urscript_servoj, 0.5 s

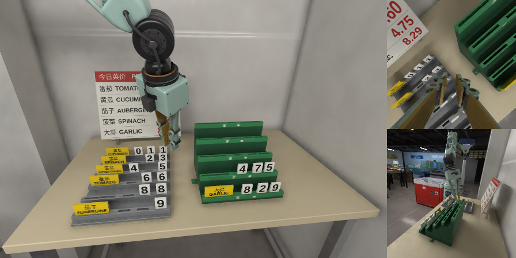R joints -18 33 101 28 39 -42, 777 353 150, 7 33 -94, 65 -73 -21, 22. Torso joints 24. Base. Camera 783 -219 456, 11 90 -41, 99 -12 1
servoj([-0.3209, 0.5801, 1.7582, 0.4831, 0.6850, -0.7402])
rq_move(223)
set_torso([0.024])
set_base([0.000, 0.000, 0.0000])

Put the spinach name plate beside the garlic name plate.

servoj([-0.4858, 0.5225, 1.8790, 0.2068, 0.6129, -0.0421])
